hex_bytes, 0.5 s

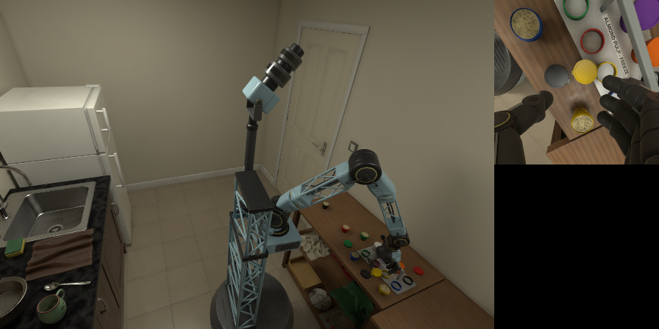R 832 1141 844, 9 99 10, 99 -7 -14, 68, tips 0 -47 176, 30 44 178, 0 45 178, -30 45 178. Base. Camera 1261, 4 53 85, 100 -7 0

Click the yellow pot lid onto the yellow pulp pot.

8CA7B88F75228F7FB18C1800800800800800800800800800800800800800800800
